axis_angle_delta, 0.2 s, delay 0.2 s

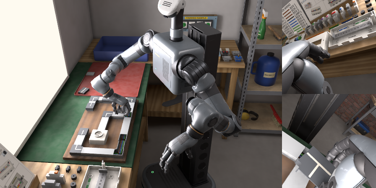R 349 -68 886, 0 0 -100, -87 50 0, 42, tips 16 16 124, 26 76 124, 6 72 125, -14 42 57. L 297 504 1024, 0 0 -100, -100 0 0, 96, tips 17 13 122, 29 -106 123, 6 -107 125, -18 -107 121. Base. Camera 683 1197 1839, -29 -79 -54, -93 36 -4

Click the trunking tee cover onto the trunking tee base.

right position: -3.6 0.5 -1.7; rotation: -0.01 0.01 1.00 15.1; gripper: 2.7; thumb: 0.4 3.5 -1.0; index: -0.1 -1.8 -0.4; middle: 0.0 -1.7 -0.6; ring: 0.0 -0.1 0.0
left position: 0.0 0.0 0.0
base: 0.0 0.0 0.0
